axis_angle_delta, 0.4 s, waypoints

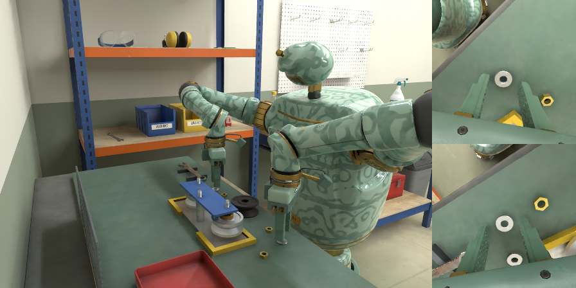R 358 -163 53, -1 1 -100, 31 95 1, 41. L 366 191 52, 0 1 -100, 82 58 1, 40. Base. Camera 822 716 446, -45 -85 -26, -88 47 0

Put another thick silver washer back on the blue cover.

right position: 0.1 0.0 -1.9; rotation: -0.09 0.99 -0.06 0.1
left position: 0.0 0.0 -1.9
